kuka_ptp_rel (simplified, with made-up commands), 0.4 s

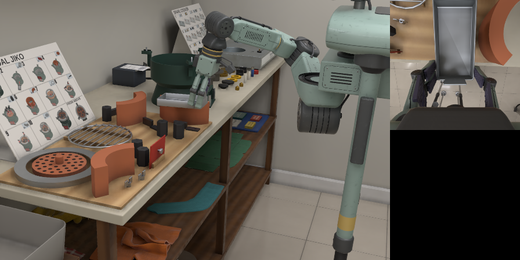R joints 76 103 -59 124 109 -98 52, 607 -60 137, 22 1 -98, 3 -100 -1, 77. Torso joints 601. Base. Camera 93 1407 606, 32 -88 -35, -94 -35 3

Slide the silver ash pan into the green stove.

PTP_REL {A1 14.97, A2 0.47, A3 -1.02, A4 -5.23, A5 3.09, A6 -0.59, A7 -20.66}
GRIP(65.9)
